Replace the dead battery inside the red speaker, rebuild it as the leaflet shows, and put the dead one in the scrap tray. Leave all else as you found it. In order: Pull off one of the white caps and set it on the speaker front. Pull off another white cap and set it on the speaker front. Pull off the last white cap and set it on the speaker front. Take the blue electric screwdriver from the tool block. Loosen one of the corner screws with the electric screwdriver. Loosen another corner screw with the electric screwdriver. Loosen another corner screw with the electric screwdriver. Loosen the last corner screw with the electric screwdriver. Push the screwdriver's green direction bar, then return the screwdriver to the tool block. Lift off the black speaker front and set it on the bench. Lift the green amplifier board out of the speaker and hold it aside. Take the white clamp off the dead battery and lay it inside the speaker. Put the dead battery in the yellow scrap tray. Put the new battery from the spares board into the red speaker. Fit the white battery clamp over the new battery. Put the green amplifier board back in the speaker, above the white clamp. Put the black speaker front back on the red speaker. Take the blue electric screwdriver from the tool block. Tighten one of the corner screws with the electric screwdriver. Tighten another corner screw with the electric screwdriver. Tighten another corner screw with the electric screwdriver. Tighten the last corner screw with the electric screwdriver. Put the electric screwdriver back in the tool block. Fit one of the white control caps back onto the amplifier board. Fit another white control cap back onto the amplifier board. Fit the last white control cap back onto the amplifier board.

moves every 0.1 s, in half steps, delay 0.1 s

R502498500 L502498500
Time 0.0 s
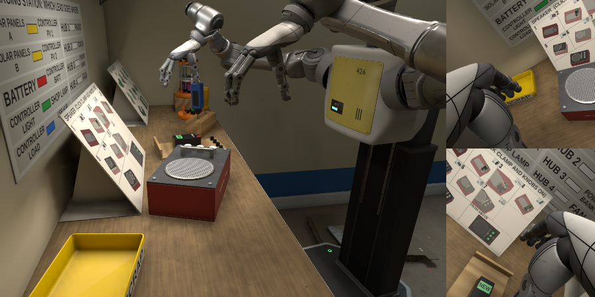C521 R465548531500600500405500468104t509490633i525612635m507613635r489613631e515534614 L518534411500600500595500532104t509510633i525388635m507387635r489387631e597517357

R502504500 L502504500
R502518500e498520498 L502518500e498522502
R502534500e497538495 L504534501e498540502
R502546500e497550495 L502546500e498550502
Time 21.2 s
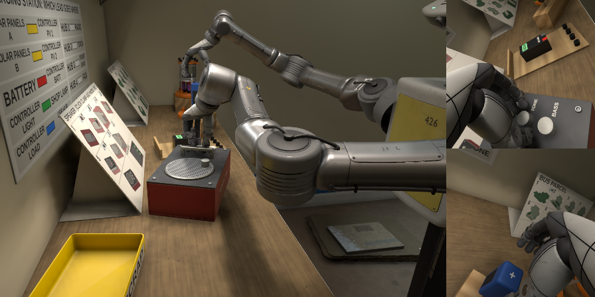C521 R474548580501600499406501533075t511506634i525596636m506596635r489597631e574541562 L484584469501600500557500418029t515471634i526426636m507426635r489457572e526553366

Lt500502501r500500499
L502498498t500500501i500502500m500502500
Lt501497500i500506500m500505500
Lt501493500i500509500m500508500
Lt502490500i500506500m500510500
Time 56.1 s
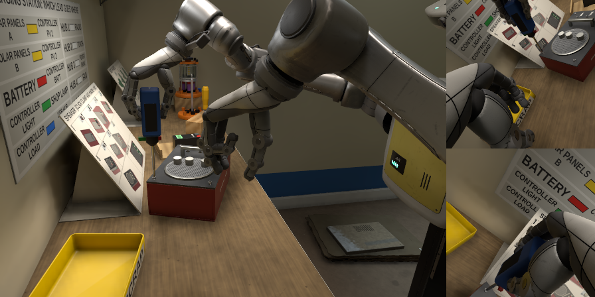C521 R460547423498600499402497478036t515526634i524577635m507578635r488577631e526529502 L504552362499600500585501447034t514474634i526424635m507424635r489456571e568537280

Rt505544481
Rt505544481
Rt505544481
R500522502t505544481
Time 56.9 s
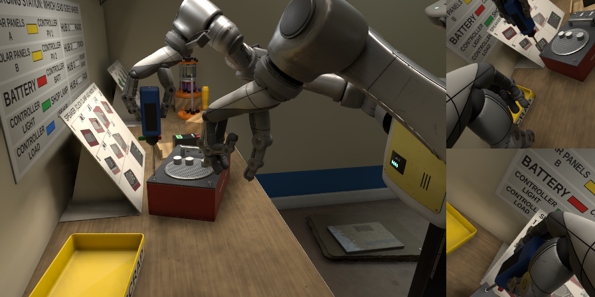C521 R460546422498600499402497478036t515526634i524577635m507578635r488577631e526529502 L504552362499600500585501447034t514474634i526424635m507424635r489456571e568537280

R498522504t505544481
Rt505544481
R500520502t505544481
Rt505544481
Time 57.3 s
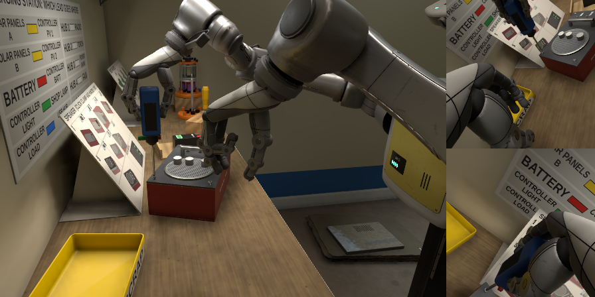C521 R459546423498600499402497478036t515526634i524577635m507578635r488577631e526529502 L504552362499600500585501447034t514474634i526424635m507424635r489456571e568537280

Rt505544481
Rt505544481
Rt505544481
Rt505544481
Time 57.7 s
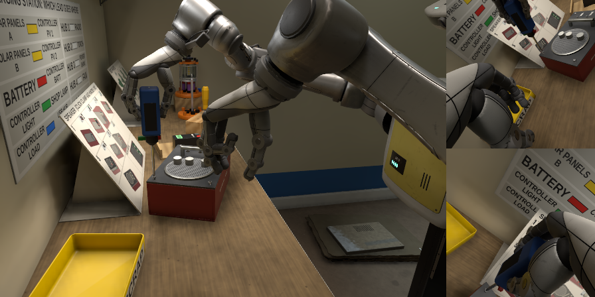C521 R459546423498600499402498478036t515526634i524577635m507578635r488577631e526529502 L504552362499600500585501447034t514474634i526424635m507424635r489456571e568537280

Rt505544481
Rt505544481
Rt505544481
Rt505544481
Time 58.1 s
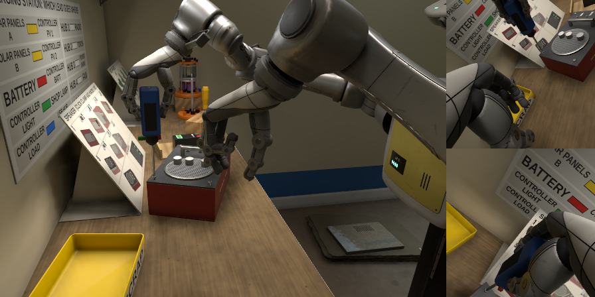C521 R459546423498600499402498478036t515526634i524577635m507578635r488577631e526529502 L504552362499600500585501447034t514474634i526424635m507424635r489456571e568537280

Rt505544481
Rt505544481
Rt505544481
Rt505544481
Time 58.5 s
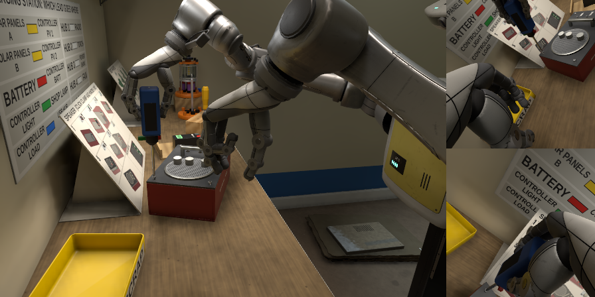C521 R459546423498600499402498478036t515526634i524577635m507578635r488577631e526529502 L504552362499600500585501447034t514474634i526424635m507424635r489456571e568537280

Rt505544481
Rt505544481
Rt505544481
R500514504t505544481
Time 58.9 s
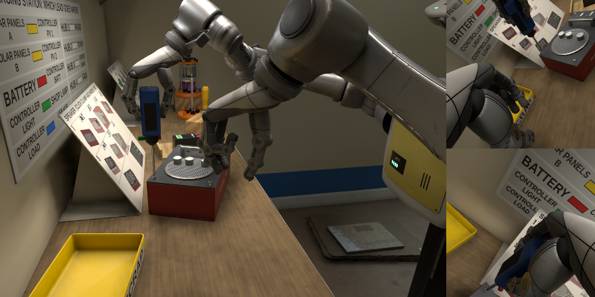C521 R459546423498600499402498478036t515526634i524577635m507578635r488577631e526529502 L504552362499600500585501447034t514474634i526424635m507424635r489456571e568537280

R500506504t505544481
R503492510t505544481
R506474520t505544481
R512472547t505544481r501493498
